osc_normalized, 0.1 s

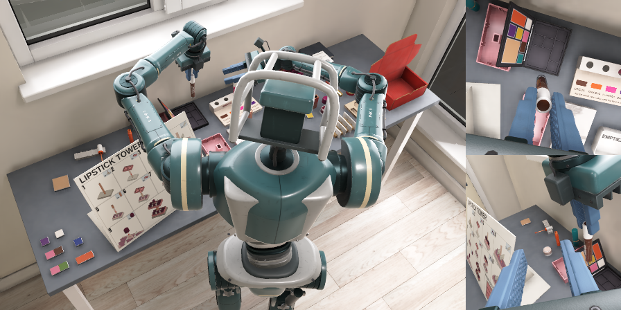R 527 101 345, -9 95 -29, 100 10 0, 38. L 594 225 285, 14 9 -99, 52 -85 -1, 16. Base. Camera -581 139 1366, 60 -4 -80, -3 -100 2

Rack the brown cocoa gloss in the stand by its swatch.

[0.000, 0.000, 0.000, 0.000, 0.000, 0.000, 0.31, 0.000, 0.000, 0.000, 0.000, 0.000, 0.000, 1.00, 0.049, -0.090, -0.001]
